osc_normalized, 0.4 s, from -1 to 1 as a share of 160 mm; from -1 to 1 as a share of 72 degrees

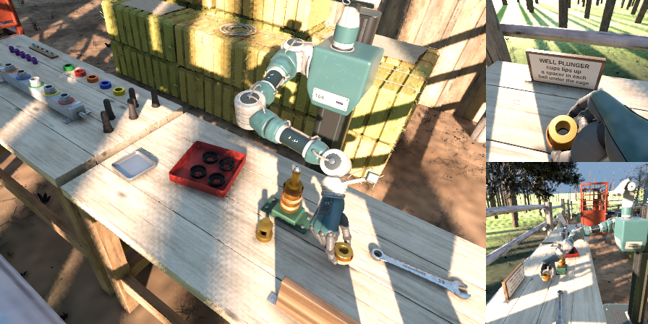R 592 278 58, 8 53 -84, 99 -14 0, 33, tips 15 13 124, 14 78 125, 6 45 62, -10 43 56, -22 42 51. Base. Camera 1125 300 731, -65 -40 -65, -56 83 5

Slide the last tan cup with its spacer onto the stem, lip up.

[-0.095, -0.263, 0.562, 0.003, 0.001, 0.191, 0.63, 0.000, 0.000, 0.000, 0.000, 0.000, 0.000, 0.000, 0.000, 0.000, 0.000, 0.000, 0.000, 0.000, 0.000, 0.000, 0.000, 0.000, 0.000]
